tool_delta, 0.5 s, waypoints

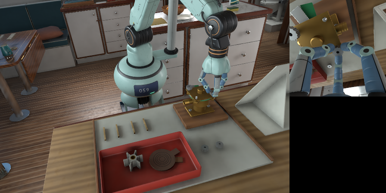R 223 457 671, 0 100 0, 81 0 -59, 18, tips 0 -16 145, 16 6 145, -14 10 145. Base. Camera 593, -5 56 82, 100 8 0

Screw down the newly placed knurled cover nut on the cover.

R498500499500500629485t500510495i483495492m513489492 B500500500
